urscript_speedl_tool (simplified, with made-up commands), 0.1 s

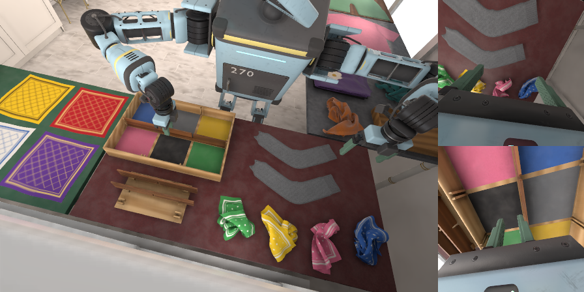R -150 681 474, 1 100 -1, 21 0 98, 28. L 519 533 306, 1 100 0, 98 -1 -21, 110. Base. Camera 793, 7 86 51, 100 -9 0

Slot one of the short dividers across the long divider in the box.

right: speedl(in_tool([0.008, -0.182, -0.003, 0.00, 0.00, 0.00]), a=5)
right: rq_move(189)
left: speedl(in_tool([0.000, 0.000, 0.000, 0.00, 0.00, 0.00]), a=5)
left: rq_move(0)
set_base([0.000, 0.000, 0.00])
